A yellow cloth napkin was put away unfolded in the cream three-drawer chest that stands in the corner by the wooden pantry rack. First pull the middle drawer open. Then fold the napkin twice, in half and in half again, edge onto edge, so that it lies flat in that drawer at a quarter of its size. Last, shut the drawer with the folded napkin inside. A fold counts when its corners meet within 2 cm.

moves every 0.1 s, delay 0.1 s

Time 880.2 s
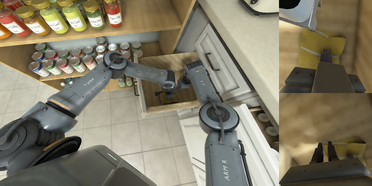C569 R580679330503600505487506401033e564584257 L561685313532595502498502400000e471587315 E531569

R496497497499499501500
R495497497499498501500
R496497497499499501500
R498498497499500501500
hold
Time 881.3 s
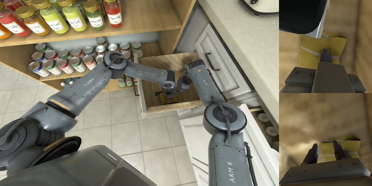C569 R578678327501600503485503401050e565583257 L561685313532595502498502400000e471587315 E531569

R503507496499504499500
R502506496499504499500
R503506496498504499460
R502507496499503500467
R500509498500502500500
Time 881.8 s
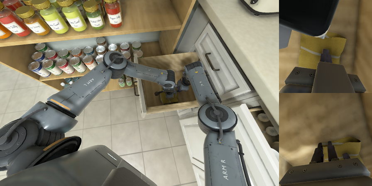C569 R579682326502600500479501402010e563586257 L561685313532595502498502400000e471587315 E531569

R502510498
R499510501e488510502 L499501501
R499509502e488509502 L499501502
R497506505501500501500e490507501 L498501505
R496503509503500501500e492505501 L496501509501500500500
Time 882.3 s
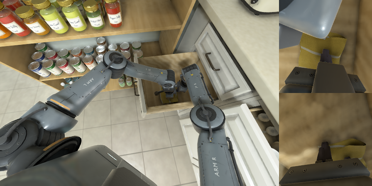C569 R579686326502600501478501402000e558590258 L560684314532595501498502400000e471587316 E531569

R494503510503500501500 L495501511
R493502510503500501500 L495501511501500501500
R494502511504500501500 L495501511
R495503511504500501500 L495501511
R495502511503500502500e500501500 L495501512
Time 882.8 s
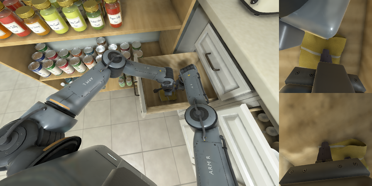C569 R577686332500600507478507403000e555592258 L558685319531595502498503400000e469586317 E531569

R494502511503500502500e501500500 L495500512501500501500
R496502508503500501500e501500500 L496497509
R497502505e502499499 L499492505500500500500
R499502503e502499500 L502488502500500499500
R499502501501500500500e501500501 L505486499500501498500
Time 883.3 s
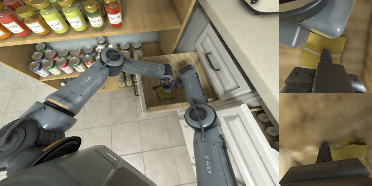C569 R576685336498599510478510403000e555591258 L557681323531595503498504400000e468584318 E531569

L510489495499501496500
L514493494499501493500
L516496493500502492500e499501501
L517497492500502492500
L515497493500501494500
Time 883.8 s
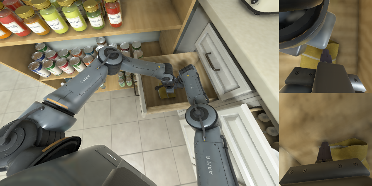C569 R576685336498599511478511403000e556591258 L565677320542591501495504400000e467584318 E531569

L509498496500501496500
L505499498
L501500499500500499500
hold
hold
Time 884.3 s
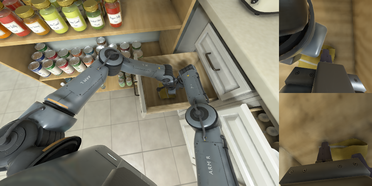C569 R576685336498599511478511403000e556591258 L568677319546589501495504400000e467585318 E531569

L500503500
L500505499
L500508498499500500500
L500509498
L500509496499501500500
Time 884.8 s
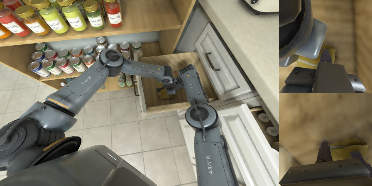C569 R576685336498599511478511403000e556591258 L568680318546589500495503400000e468587317 E531569

L500508495
L500505494499500500500
L500502492499500500500
L500501490498500500500
L500502490
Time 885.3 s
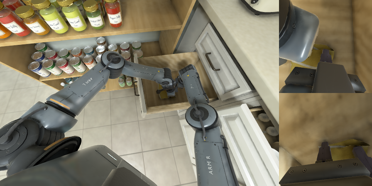C569 R576685336498599511478511403000e556591258 L568682314546589498494501400000e468589317 E531569

L501502491498501500500
L501501491
L500501491499500500500
L500501491499500500500
L500502493499500500500
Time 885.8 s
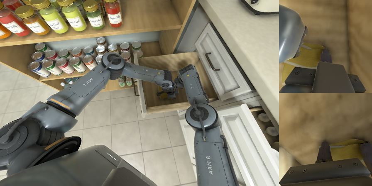C569 R576685336498599511478511403000e556591258 L568683310546589495493498400000e468590316 E531569

L500502494499500500500
L500501493499501500500
L501501493499501500500
L500501495499500500500
L500501496499500500500
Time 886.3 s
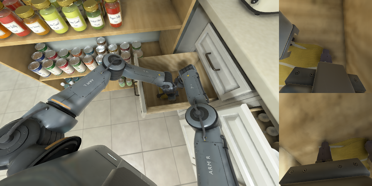C569 R576685336498599511478511403000e556591258 L569683306546589493492496400000e469591316 E531569

hold
hold
hold
L499498500
L499494500e500493502
L499489500
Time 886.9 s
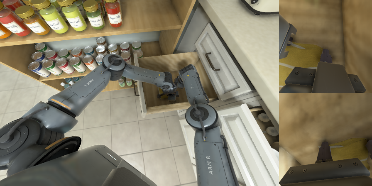C569 R576685336498599511478511403000e556591258 L569683306546589493492496400000e469590316 E531569

L499485500
L498484500500500501500
L497485501
L492487506500499503500
L486490512500498505500
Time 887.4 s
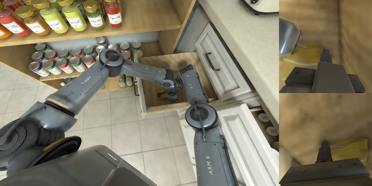C569 R576686336498599511478511403000e556591258 L567675306545589493492496400000e467585318 E531569

L482492519500497507500
L479495522500496508500
L478496524501496508500e497487503
L477498524501496509500e499487502
L479502524500496509500
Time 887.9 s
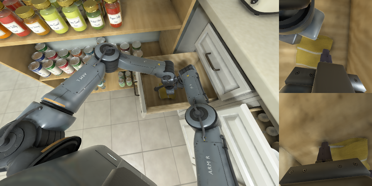C569 R576686336498599511478511403000e556592258 L557672318532595496500496400000e465579320 E531569

L482507525500496508500
L484510525500497508500
L484513525500497508500
R500501500 L486513524500496507500
R500500500 L486512522500496507500
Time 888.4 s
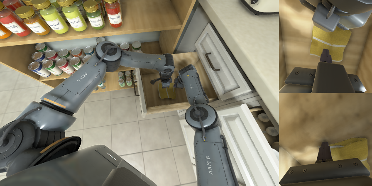C569 R576686336498599511478511403000e555591258 L547676332518598498507497400000e469580318 E531569

R500496500500499500500 L490508516500498505500
R501490500500498499500 L495504509500499503500
R501486501500497499500 L498502505
R499485502501496500500
R495488506503495501500
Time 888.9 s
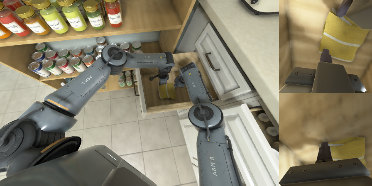C569 R576681337498599511482511402000e559586258 L543680338511599498511497401000e472581316 E531569

R490492510504493502500
R486495513505491503500
R484496515505491504500 L499500500
R488497511504493503500
R492499507503495502500
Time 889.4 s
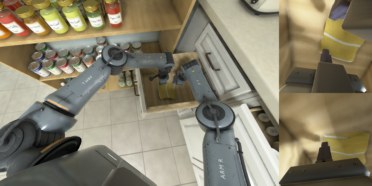C569 R569677343491598519495518402000e560584259 L543680338511599498511497401000e472581316 E531569

R497499504
hold
hold
hold
R500502499 L501502500
